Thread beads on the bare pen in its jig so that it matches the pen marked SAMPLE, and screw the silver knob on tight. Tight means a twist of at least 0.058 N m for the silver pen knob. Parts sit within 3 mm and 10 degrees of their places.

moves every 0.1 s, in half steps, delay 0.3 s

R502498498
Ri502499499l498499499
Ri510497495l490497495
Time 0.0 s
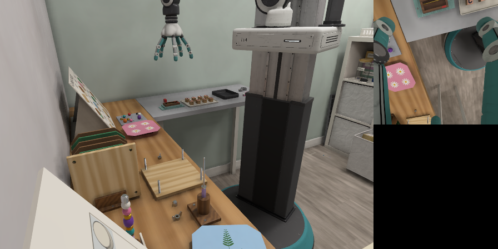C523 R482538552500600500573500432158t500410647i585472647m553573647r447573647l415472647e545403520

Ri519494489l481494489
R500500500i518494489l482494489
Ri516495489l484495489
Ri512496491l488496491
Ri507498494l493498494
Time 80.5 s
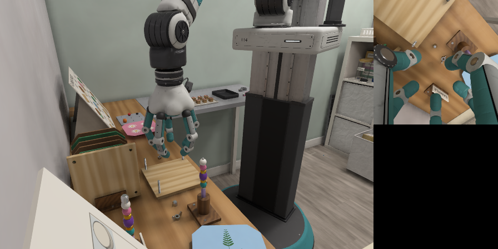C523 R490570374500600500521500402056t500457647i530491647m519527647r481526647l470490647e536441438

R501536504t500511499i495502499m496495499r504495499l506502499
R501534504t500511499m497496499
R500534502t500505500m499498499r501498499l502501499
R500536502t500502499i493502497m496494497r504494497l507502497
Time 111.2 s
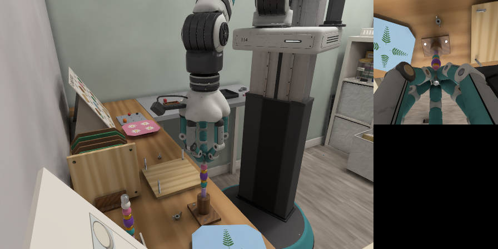C523 R508570366500600500560500580012t500485646i514496647m508512646r492511647l486495646e545439433

R502498502500600500500i495502497l504501497
R500496502500600500500i496502498l504500498
R499496504500602500500r502496498
R499496504500602500500
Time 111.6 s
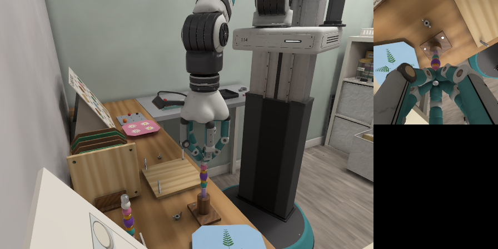C523 R508570366500600500592500538009t500487646i512496646m508510646r493510646l488496646e545439433

R500496502498600500500
R500496502498600500500
R499496504500602500500
R500498502500602500500
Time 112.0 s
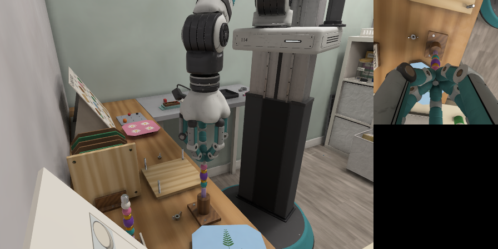C523 R508570366500600500592500462009t500487646i512496646m508510646r493510646l488496646e545439433

R500498502500600500500
R499496504500600500500
R499496504500600500500
R500498502500600500500
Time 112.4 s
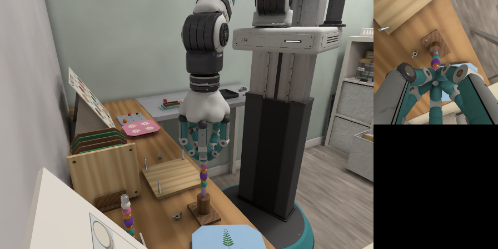C523 R508570366500600500539500408009t500487646i512496646m508510646r493510646l488496646e545439433

R502498502498602500500
R501496504498602500500
R499498504500600498500
R500498502500600498500
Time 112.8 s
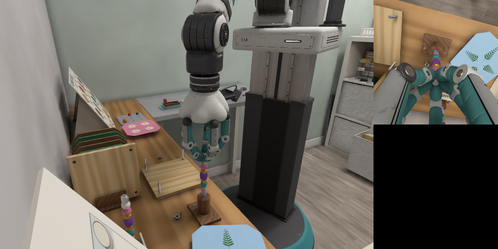C523 R508570366500600500463500407009t500487646i512496646m508510645r493510646l488496646e545440433

R499498504500600500500
R501498504500600500500
R502498502500602500500i496503498m497498499r502495498l504500498
R500498502500602500500
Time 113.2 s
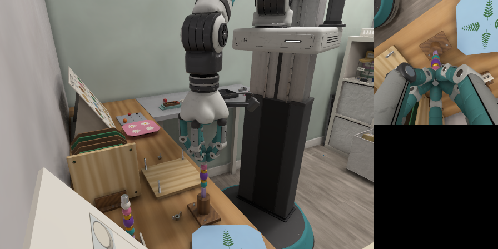C523 R508570366500600500408500460009t500487646i512496646m507510645r493510646l488496646e544440433

R499498504500600500500
R499498504500600500500
R500498502500600500500
R500498502500602500500
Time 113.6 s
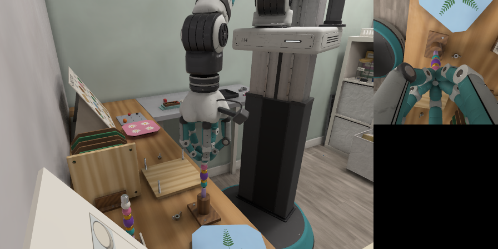C523 R508570366500600500407500536009t500487646i512496646m507510646r493510646l488496646e544440433

R501498504500602502500
R501498504500600502500
R500498502500600500500
R500498502500584500500
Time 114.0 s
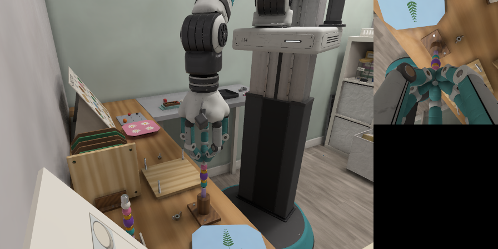C523 R508570366501600500459500591009t500487646i512496646m507510646r492509647l488496646e544440433

R500498502500546500500
hold
Rt500501500i497501499m499499499r502497498l502501499
hold
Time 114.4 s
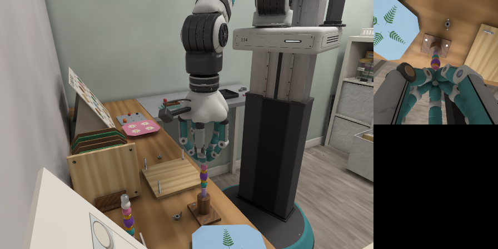C523 R508570366500600500530500595009t500487646i512496646m507510646r492509647l488496646e544440433

Ri498500499r501498498l501500499
Rt500501500i500500499m499500500r500499500l501500500
Rt500500499m500501500r499500500l500499500
R501498504500498500500t500499499i501500500
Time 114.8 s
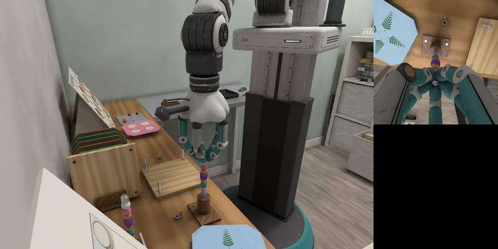C523 R508570366500600500536500593009t500486646i512496647m507510646r492509646l488496646e544440433

Ri501500500m501501500r499501500l499499500
R500498502498498500500t500498500i502500500m501501500l498500500
R500498502498482500500m501501500r499502500
R499496504500442500500t500499500m501501500
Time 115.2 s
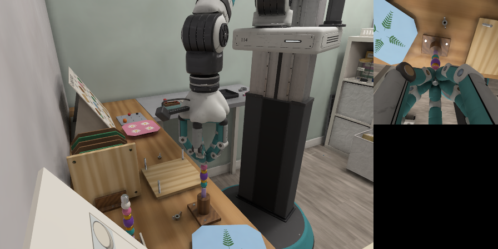C523 R508570366500600501535499594011t500486646i513495646m508511646r491510647l487495646e545440433

R499496504500408500500t500499500i502499500m502502500r499503500
R500498502500398500500t500499501l499500500
R500498502500398500500
R500498502500398500500t500499501l498500501
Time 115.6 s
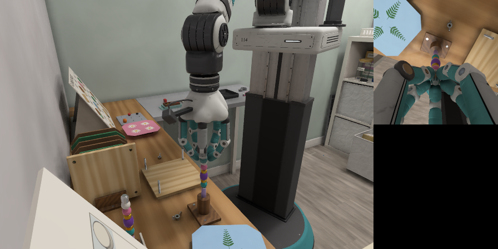C523 R508570366500600500505500600014t500484646i515495646m509512646r491512647l485495646e544439433

R499498504498398500500
R499498504498398500500
R499496504500398500500
R500496502500396500500
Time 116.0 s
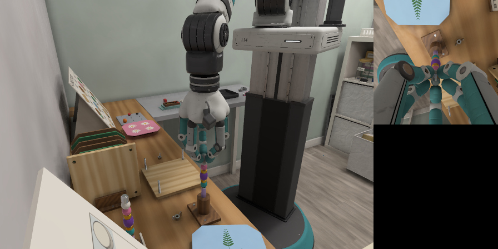C523 R508570366500600500432500574018t500483647i516495646m510514646r490514647l484495646e545440433

R500498502500396500500
R500498502500398500500
R502498502500398500500
R501498504500398500500
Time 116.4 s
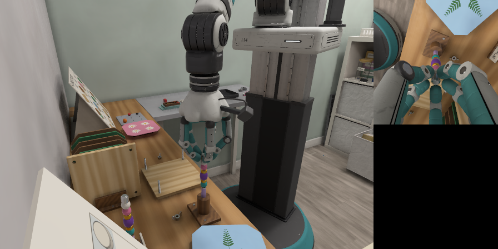C523 R508570366500600500400500503018t500483647i516495646m510514646r490514647l483495647e545439433

R499498504500398500500
R500496502500398500500
R500498502500398500500
R500498502500398500500
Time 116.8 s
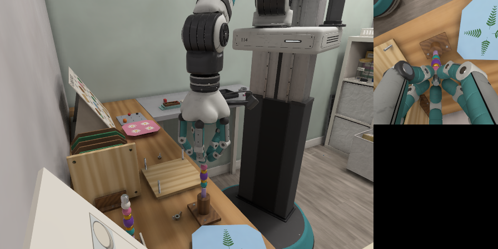C523 R508570366500600500428500431018t500483647i516495646m510514646r490514647l483495647e545439433

R499498504500398500500
R499496504500396500500
R499496504500396500500
R500498502500398500500
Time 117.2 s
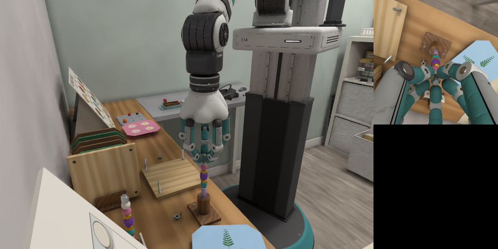C523 R508570366500600500498500400018t500483647i516495646m510514646r490514647l483495647e545439433

R502498502500398500500
R502498502500398500500
R499498504500398500500
R499498504500398500500
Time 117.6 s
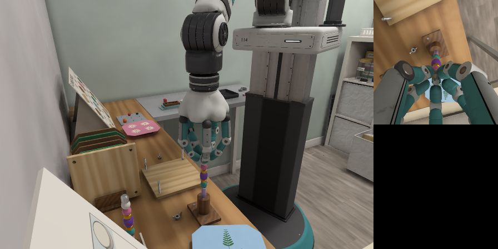C523 R508570366500600500570500429018t500483647i516495646m510514646r490514647l483495647e544439433

R499498504498398500500
R502496502498406500500
R500496502500446500500
R500498502500484500500
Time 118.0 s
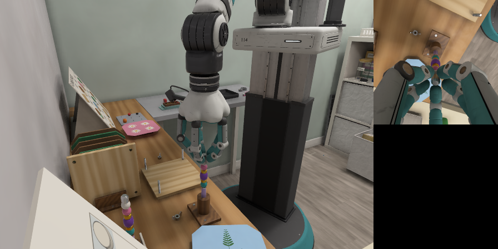C523 R508570366500600500600500500018t500483647i516495646m510514646r490514647l483495647e545440433

hold
hold
Rt500502500i499500501m499499501r501498500l503500500
Rt500505500i496501501m498497501r503496500l506501500
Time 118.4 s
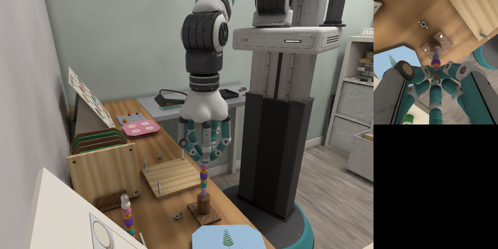C523 R508570366500600500594500534018t500483647i516495646m510514646r490514647l483495647e544439433

Rt500505500m497496500r503496500
R499498504500508500500t500505500i494502500m496495500r503495500l506502500
R499498504500544500500t500505499i494502499m496495499r504495499l506502499
R500498502500582500500t500502499i497501498m498497498r502497498l504501498
R502498502500598500500t500505497i492503495m495494495r505494495l508503495
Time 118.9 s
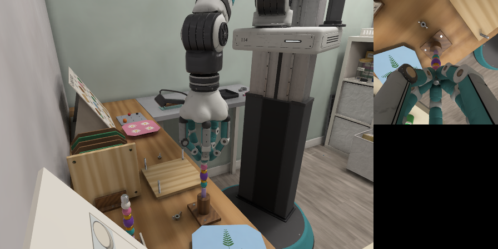C523 R508570366500600500595500532011t500487647i513495647m508511647r492511647l488496647e544439433

R501500504500602500500t500508495i488504492m492490492r507490492l512504492
R499498504500602500500t500509494i487505491m491489491r508489492l514504491
R500498502500602500500i487505492m492489492l513504492
R500498502500604500500t500508495
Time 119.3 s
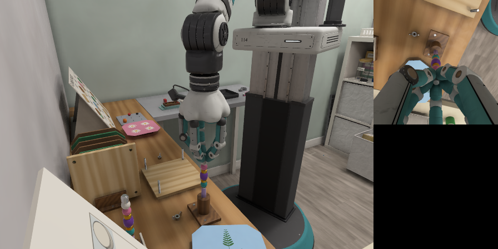C523 R508570366500600500596500472009t500488647i512495647m508510647r493510647l489496648e545439433

R500496502500604500500i488505493
R499496504500602500500
R501496504500602500500
R502496502500602500500
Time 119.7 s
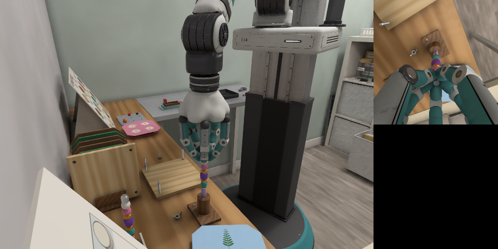C523 R508570366500600500547500412008t500488646i511495647m508510647r493510647l490496647e545439433

R500498502498602500500
R500498502498602500500
R499496504500604500500
R500498502500604500500
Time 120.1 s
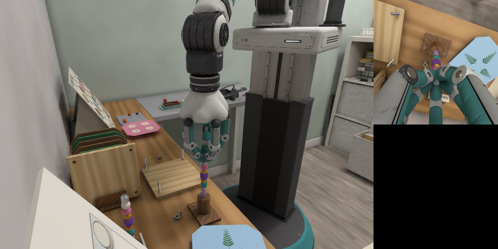C523 R508570366500600500470500404008t500488646i512495647m508510647r493510647l490496647e545439433

R500498502500602500500t500508496i488507492m490491492r506489493l513502492
R500496502500602500500
R500498502500602500500i489508492r504488493l513500492
R500498502498602500500
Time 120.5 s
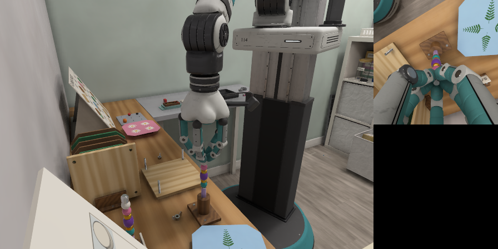C523 R508570366500600500411500454008t500489646i511494647m509509647r495510646l489498647e545439433

R499496504498604500500
R499496504500604500500i489509493m489493493r504488493l513499493
R500498502500602500500
R500498502500602500500
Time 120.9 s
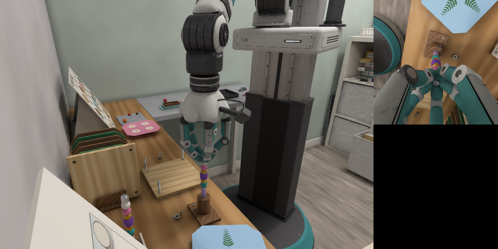C523 R508570366500600500405500531008t500488646i511495646m509509646r495510646l489498646e545440433

R499498504500604500500
R499498504500602500500
R500498502500590500500i490510493m488493493r503487493l514498493
R500498502500574500500
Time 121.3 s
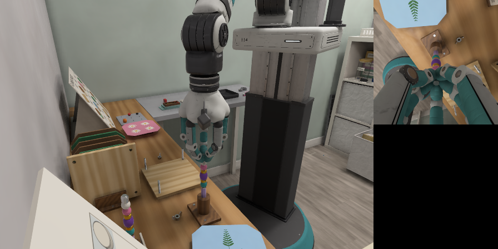C523 R508570366500600500456500590008t500488646i511495647m508509646r494510646l489497646e544440433

R501498504500554500500
R501498504500538500500
R499498504500526500500
R500498502500518500500i490511493m487494493r502487493l514497493
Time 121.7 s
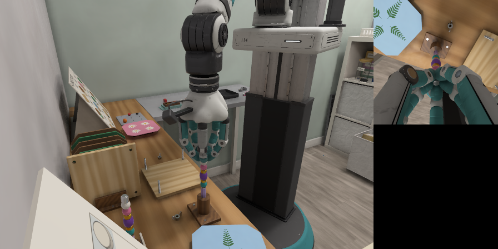C523 R508570366500600500517500598007t500489646i511495647m508509646r494510646l489497647e544440433

R500498502500510500500
hold
hold
hold
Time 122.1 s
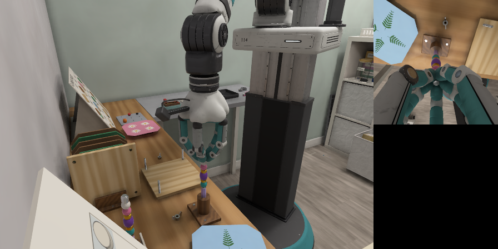C523 R508570366500600500535500594007t500489646i511495647m508509646r494510646l489497647e544440433

Rr501486493
hold
Rt500504498i495505497m494497497r501493497l507499497
Rt500501500i500499500m501500500r501500500l500501500
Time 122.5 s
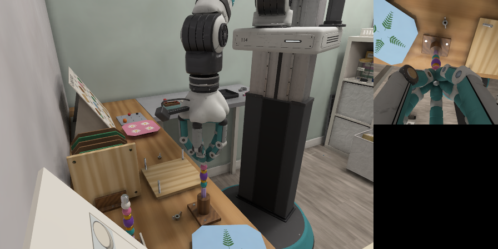C523 R508570366500600500535500594007t500489646i511496647m508509646r494510646l489496647e544440433

Rt500499500r500501500l499500500
Ri501500500m500501500
R499498504500498500500t500499499m500501499r499500499l499499499
Rt500499499i502500499r499501499
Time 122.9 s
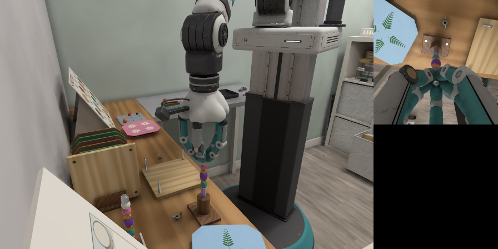C523 R508570366500600500535500594010t500488647i512495647m509510647r494511647l488497647e544440433

Rt500495499i505499499m502504499r496504499l495497499
R500498502498498502500t500490500i509498499m504507500r494507500l491496500
R500488502t500489500i510497500m506509500r493508500l489496500
R501472504500502500500t500493501m504507501r495506501
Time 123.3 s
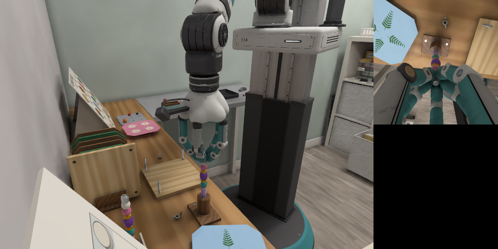C523 R508570366500600500534499594012t500486646i513495647m509511646r493512646l487496647e544440433

R501450504i504499501
R500430502500498500500
R500416502500494500500l500500501
R501412504500494498500r499500500
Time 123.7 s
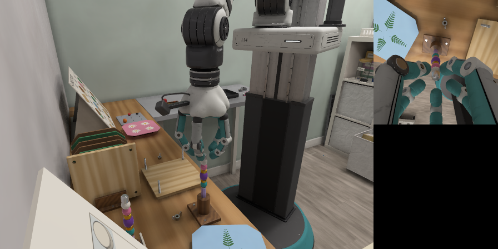C523 R508566366500600500534500594032t500475646i523492646m514519646r487520646l477492646e545438434

R499424504500496498500l501500500
R499444504500496500500
R500468502
R500486502
